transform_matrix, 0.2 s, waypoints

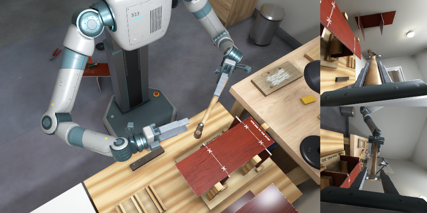R 581 -106 1111, 16 99 0, 0 0 100, 50. L 541 83 1113, 54 -84 2, -1 1 100, 32. Base. Camera 897 -455 1987, -43 31 -85, 54 84 3
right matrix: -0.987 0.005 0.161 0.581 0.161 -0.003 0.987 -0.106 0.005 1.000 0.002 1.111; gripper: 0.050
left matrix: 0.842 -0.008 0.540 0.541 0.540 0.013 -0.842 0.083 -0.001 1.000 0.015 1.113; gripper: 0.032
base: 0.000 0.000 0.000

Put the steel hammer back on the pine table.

right matrix: -0.986 0.012 0.168 0.581 0.168 -0.012 0.986 -0.106 0.014 1.000 0.009 1.111
left matrix: 0.842 -0.015 0.539 0.542 0.540 0.023 -0.842 0.082 0.000 1.000 0.027 1.115; gripper: 0.023
base: 0.000 0.000 0.001
